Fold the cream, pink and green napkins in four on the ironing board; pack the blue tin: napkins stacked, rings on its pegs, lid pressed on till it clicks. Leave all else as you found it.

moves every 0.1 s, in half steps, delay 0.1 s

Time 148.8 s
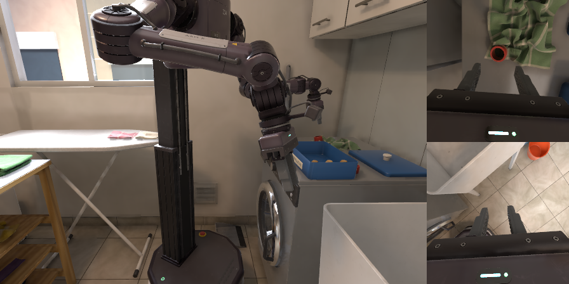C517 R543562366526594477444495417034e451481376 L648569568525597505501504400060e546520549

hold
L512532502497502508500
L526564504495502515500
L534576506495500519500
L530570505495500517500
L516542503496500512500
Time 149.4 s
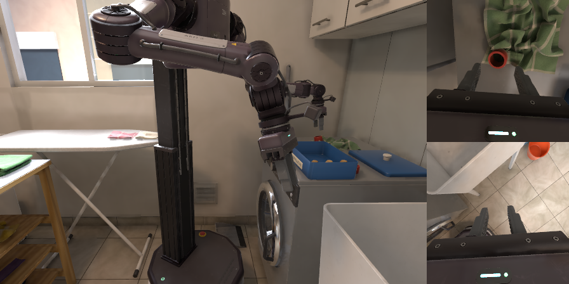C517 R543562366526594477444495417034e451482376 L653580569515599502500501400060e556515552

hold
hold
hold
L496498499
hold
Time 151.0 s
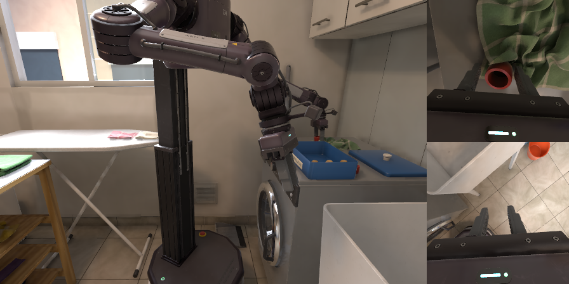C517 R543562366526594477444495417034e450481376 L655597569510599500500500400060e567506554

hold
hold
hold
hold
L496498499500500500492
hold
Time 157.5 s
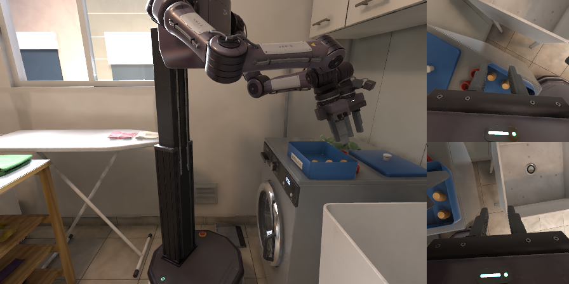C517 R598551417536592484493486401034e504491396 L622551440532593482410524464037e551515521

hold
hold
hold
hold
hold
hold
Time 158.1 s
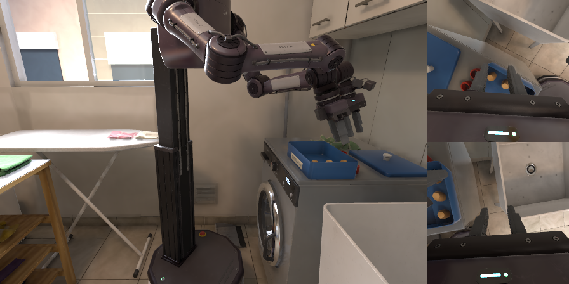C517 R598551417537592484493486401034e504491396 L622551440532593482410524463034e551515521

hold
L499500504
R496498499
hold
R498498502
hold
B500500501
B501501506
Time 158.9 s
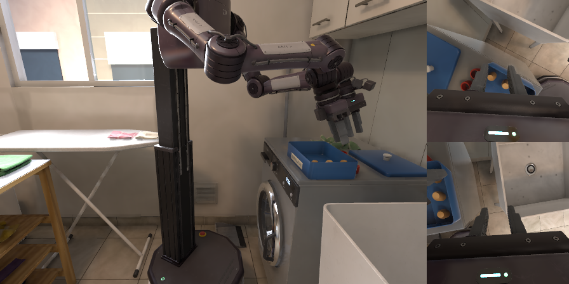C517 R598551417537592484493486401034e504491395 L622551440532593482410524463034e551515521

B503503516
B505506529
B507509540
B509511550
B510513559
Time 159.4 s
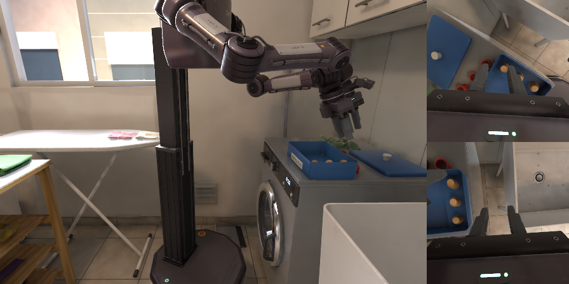C517 R609551430538592488502487401034e515491399 L631551456534593486414524455034e552515528

B511514566
B512515571
B512516575
B512517576
B513517576
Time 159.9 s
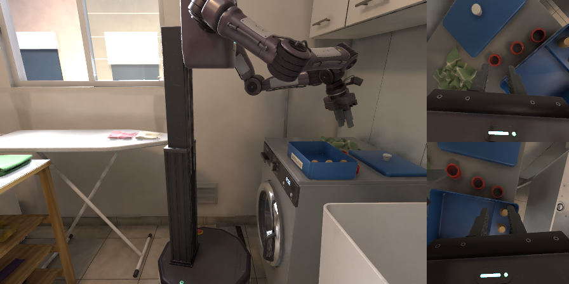C517 R632551473540592499529486405034e549491417 L647552503536593495429524434034e552515551

B513516574
B511515570
B510514564
L494496499500500498500 B509512556
B508510548
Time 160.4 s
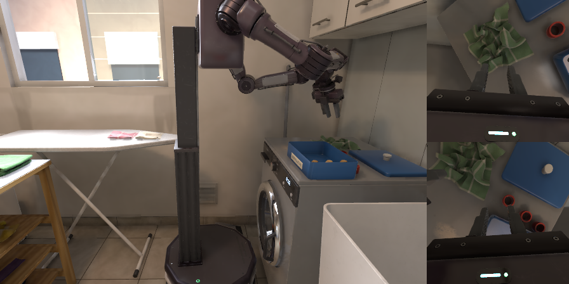C517 R643551521539592509553486416034e578491445 L649552554536593505449524417034e544516575

B507508538
B505505526
B502503514
hold
hold
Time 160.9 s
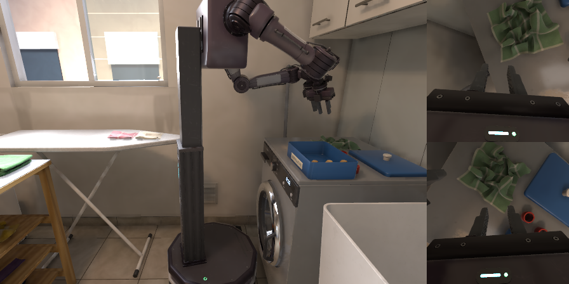C517 R644551541537592513561486422034e589491461 L646552574536593509459524412034e539516586

hold
hold
L500500502
hold
hold
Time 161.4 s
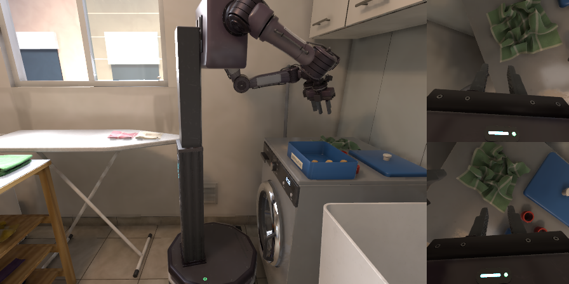C517 R644551540537592513561486422034e589491461 L646551573536593509458524412034e539516586

hold
hold
hold
R498502500 L498502500
R498514500e501514504 L498514500e506512499
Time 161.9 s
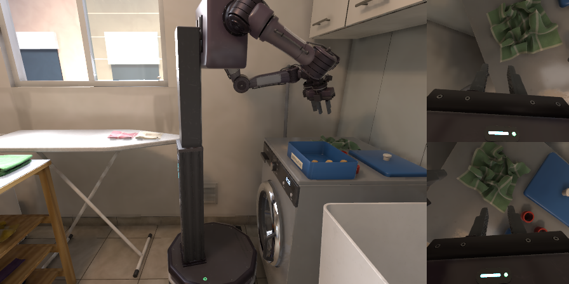C517 R644551540538592513561486422034e589491461 L646551573536593509459524412034e539516586

R496530499e501532504 L498530500e506530499
R496544499e501542504 L498544500e506540501
R498548500e500544502 L498550500e506540501
R498546500e499542504 L498548502e504540501
R498540500e501540504 L496540501e504538501
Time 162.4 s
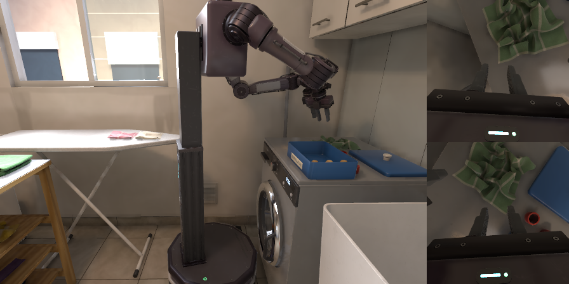C517 R644562540537592513561486422034e589500461 L646563573536593509458524412034e539524586

R498528502e503536505 L496528499e507536497
R498512502e503522505 Le509524497
L498500500
hold
hold
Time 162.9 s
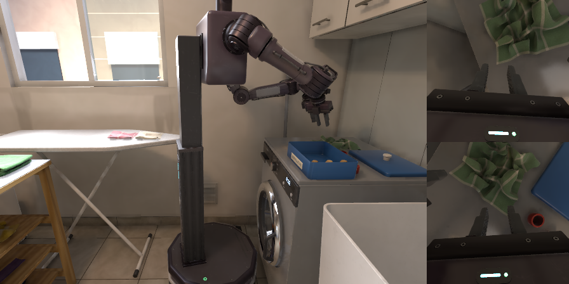C517 R644567540538592513561486422034e589508461 L646568573536593509459524412034e539532586

hold
R506534491496498512500 L504534501495504507500
R513568482494496523500 L512566500487508514500
R518582479493496527500 L516580499485508516500
R518578479494496525500 L514576498486508514500
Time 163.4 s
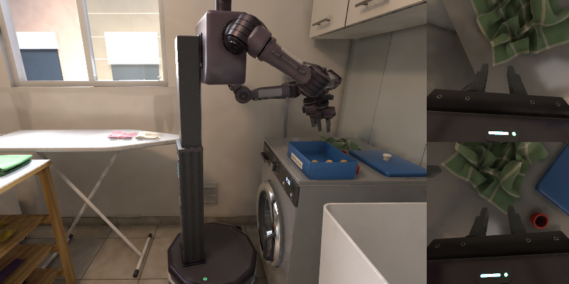C517 R646577538527596511564491424034e589507464 L648577574530595502454516413034e542530584

R513566482494496523500 L508564499487508514500
R509556483495498519500 L506552501490508512500
R506548487495498515500 L504546499490506509500
R502540490496498510500 L500540500495502505500
R501530494 L498532500
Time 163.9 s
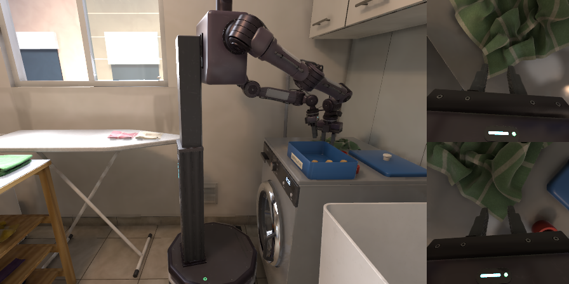C517 R650594534507600506567500426034e590504480 L651594573518598490447501415034e552523582

R497526495 L498524500500500500500
R494520497500502500493 L496520499500500500494
hold
R493504495500502500490 L494506499500498500490
R494506497500504500490 L496506499500496500490
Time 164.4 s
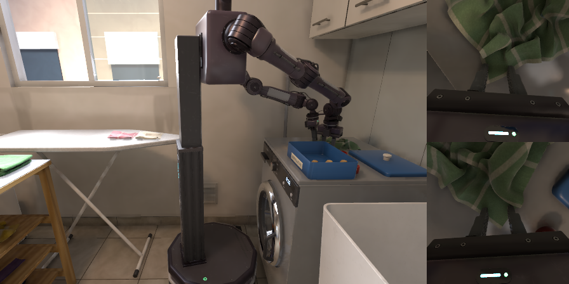C517 R651599534507600506567500425028e589502489 L652599573518598490447501415034e555519582

R495506495500504500490 L496506499500496500490
L496506501500496500490
R494506497500504500490 L496506501500496502490
L496506501500498502490
R493506495500504500492 L496506501500498500490
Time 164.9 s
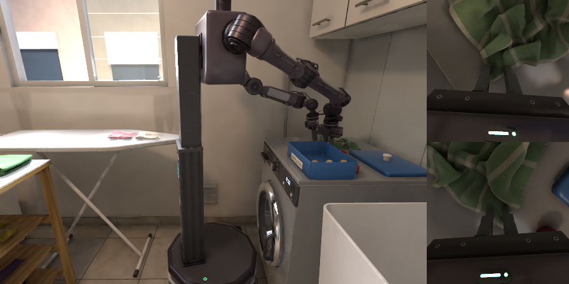C517 R651599534507600506564500423014e589502489 L652599573518598490450500413024e556519582

R493506495500504500493 L494506501500496500500
L494506499500496502493
R493506495500502500495 L494506499500498502493
L494506501500500500495
hold
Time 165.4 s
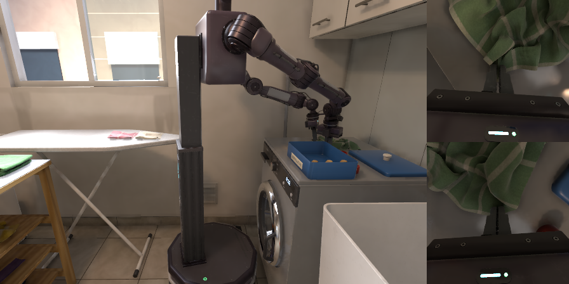C517 R651599534507600506563500422001e589502488 L652599573518598490452500412002e556519582

hold
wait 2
R497482495 L498482500
R501456496 L502458500
R506440499500500500500 L506440501
R502442498 L502442500
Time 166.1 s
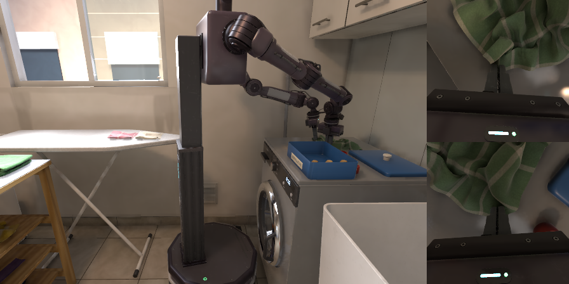C517 R652595534507600506563500422001e590502485 L653595574518598490452500412002e555520582

R496462499 L498462500
R494484499
hold
hold
R502468500502494490500 L498468500501494492500
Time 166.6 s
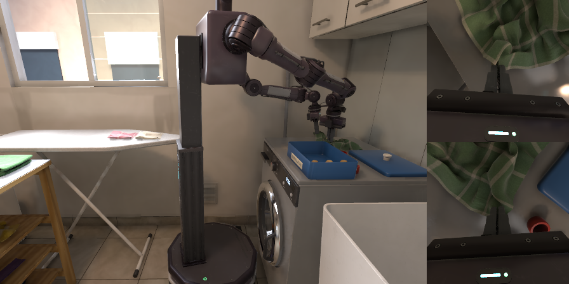C517 R653588534507600506563500422001e592500483 L653587574518598490452500412002e554521581

R508438499504486478500 L494436499501490484500
R507422495502484474500 L490422498501486480500
R507418497503482472500e508490441 L490418498501484480500
R512412502505482470500 L492414499502484478500
R512414504505482472500 L494416501502486478500
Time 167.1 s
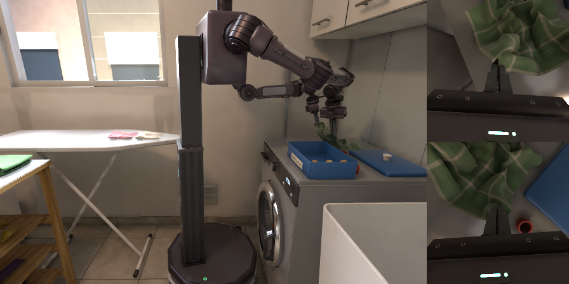C517 R655572534524597510570489430001e593501467 L653572574532594494461507408002e545528580

R508418501503482472500 L489420502502486478500
R500424498503480470500 L481426503502484478500
R485434493503482472500 L469434503503488480500
R470444487502484478500 L457444503505496483500
R455458480499486484500 L441458502504502487500
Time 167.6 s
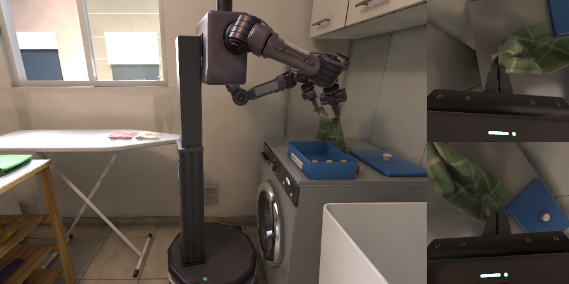C517 R656551533547586519576472442001e592498452 L649551574551586501476516404002e536534582

R438472473496488485500 L426474506506508489500
R426482471496490487500 L418484506508510489500
R418488468498490488500 L412488507508510489500
R437492477498492489500 L432492505505508493500
R471498489 L469498503
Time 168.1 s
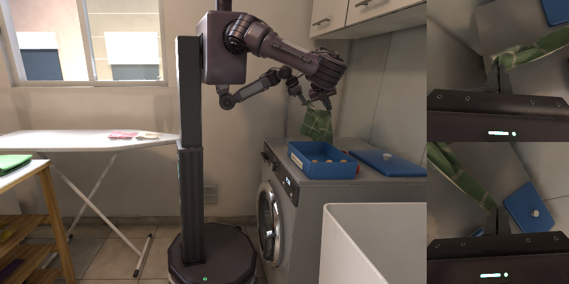C517 R639543526556579524577460451001e586499436 L629543575561579502472524407002e516541584

hold
hold
hold
hold
hold
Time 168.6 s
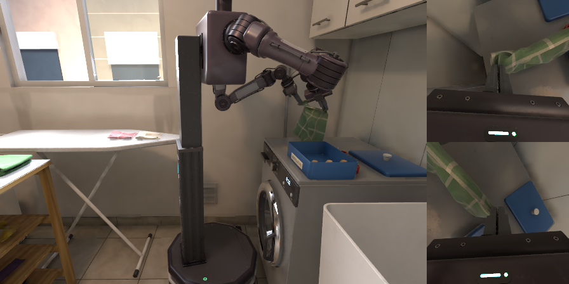C517 R636544525557578525577458453001e585499434 L625543575562578502471525408002e512542584

Re504492501
R500492498e504484501 L499490504e507488507
R502476498e504474503 L501476504e507476505
R502462498e504464503 L501462504e508464503
R500452498e503458505 L499454504e508458501
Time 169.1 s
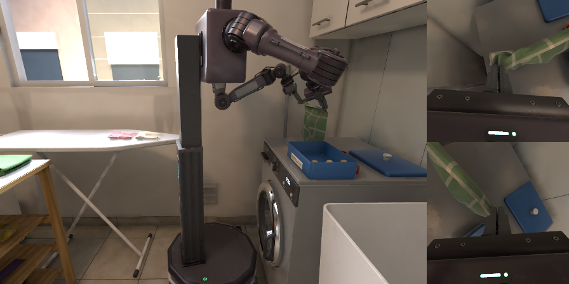C517 R636541525557578525577458453001e585496433 L625541574562578502471525408002e512539584

R500454498e504456503 L497454504e508456503
R500464498e500460502 L497464504e505458509
R500482498e500478502 L499482506e504474511
Le505492507
hold
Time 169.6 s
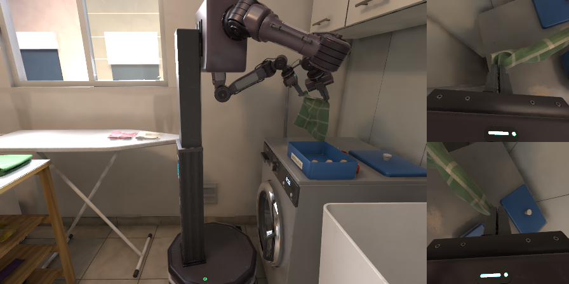C517 R636531525557578525577458453001e585486433 L625531574562578502471525408002e512529584

hold
hold
L499498504
hold
hold
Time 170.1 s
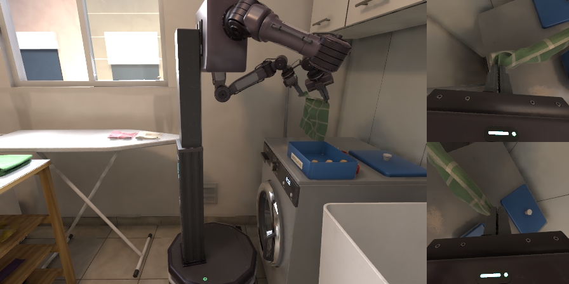C517 R636531525557578525577458453001e585486433 L625531574562578502471525408002e512529584

hold
hold
hold
hold
hold
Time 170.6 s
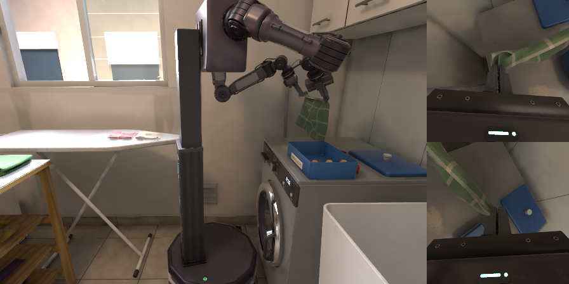C517 R636531525557578525577458453001e585486433 L625531575562578502471525408002e512529584

hold
hold
hold
hold
hold
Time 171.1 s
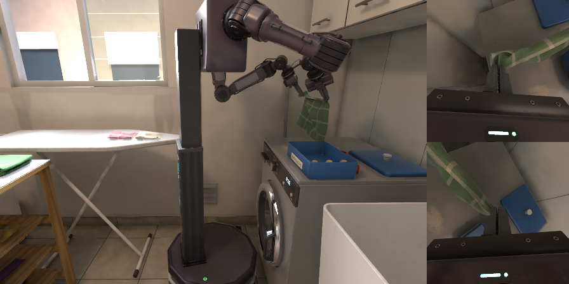C517 R636531525557578525577458453001e585486433 L625531574562578502471525408002e512529584

hold
hold
hold
hold
hold
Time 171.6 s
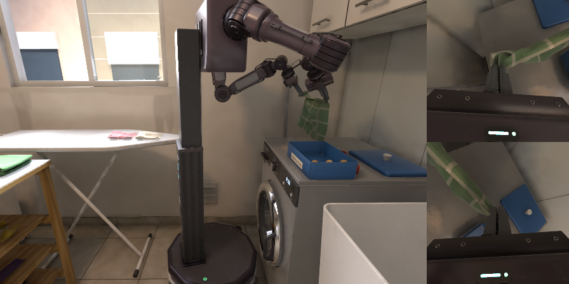C517 R636531525557578525577458453001e585486433 L625531574562578502471525408002e512529584

B499500501
B496499506
B491498515
B485496526
R496496497498500500500 B479495537
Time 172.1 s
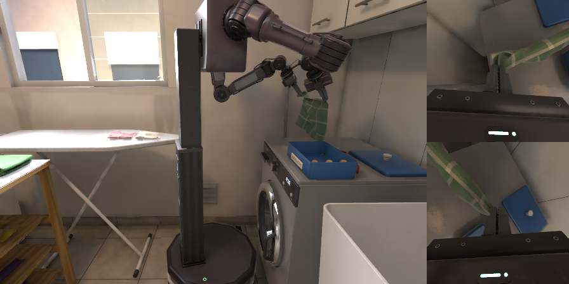C517 R634531527557578526578458454001e585486434 L623531576562579503473525407002e509529583

B473493546
B468491553
B464490561
B461489567
B458488572
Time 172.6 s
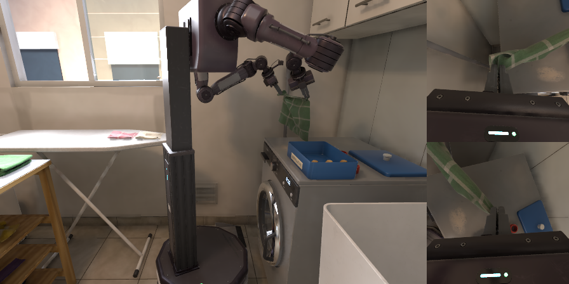C517 R616531544551578536586458470001e585486444 L596531590561578514490525404002e483529576

B456487576
B455486578
B454486579
B455487578
B456487576
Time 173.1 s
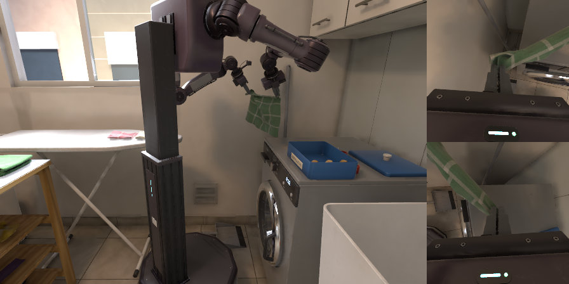C517 R583531564539578549591458495001e582486459 L550531602554578531518525405002e446529556

B458487573
B460488569
B463490562
B467491555
B473493547
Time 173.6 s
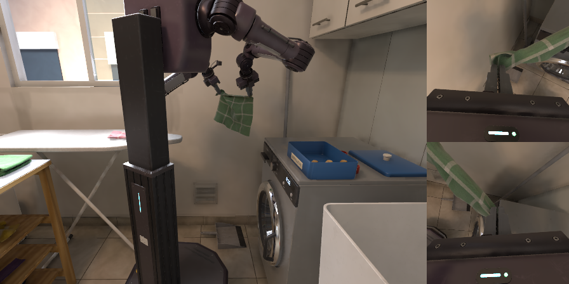C517 R548531572524578558589458520001e575486471 L506531600544578544543525413002e418529528

B478494539
B483496529
B489497519
B495499508
B499502505
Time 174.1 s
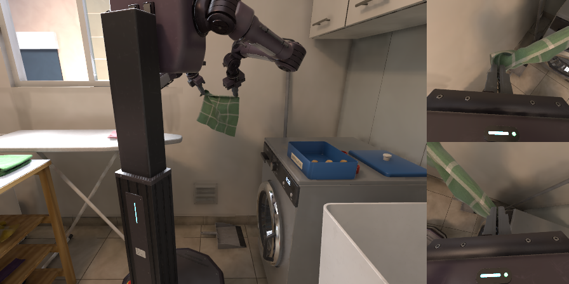C517 R530531573516578560585458532001e571486477 L484531595537578550554525420002e407529512

R504500501 B501508511
B501514522
B500519532
B499525542
B498530550
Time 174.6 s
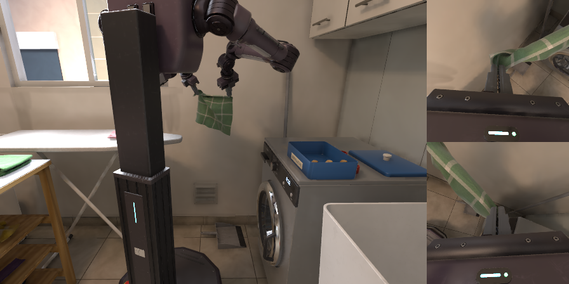C517 R519531580512578561583458537001e565486487 L472531599534579552559526423002e399529511

B498534557
B498538563
B498541569
B498543574
B497546577
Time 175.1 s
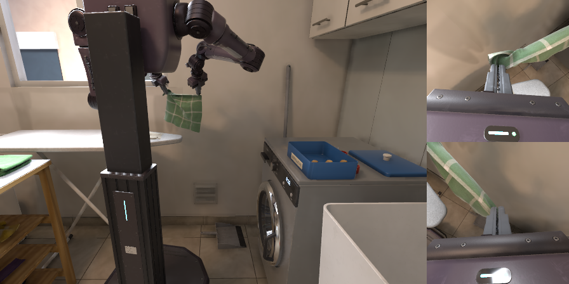C517 R472531599498578562573458555001e538486518 L421531607521578558575525439002e371529505

B497547578
B497547579
B497547579
B497546577
B498543573
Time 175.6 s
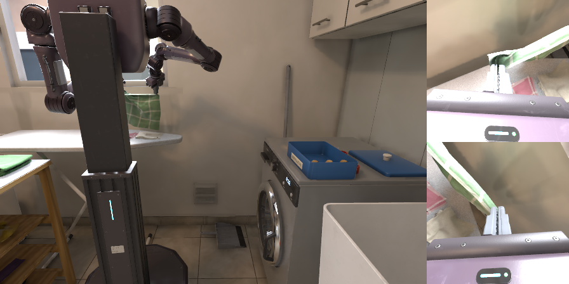C517 R404531607480578559553458574001e492486550 L354531600503578562590525464002e336529488

B498541569
B498538564
B498534557
B499529549
B500524540
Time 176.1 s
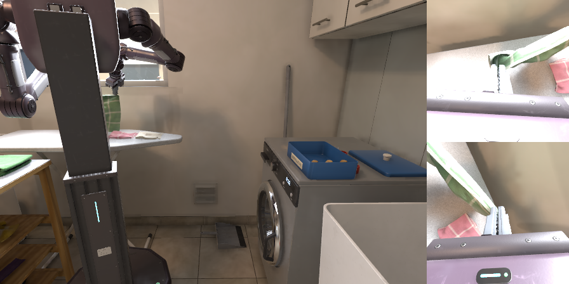C517 R347531598466578552532458585001e447486565 L300531578488578561596525488002e312529465

B500518531
B500513522
B500507512
hold
hold
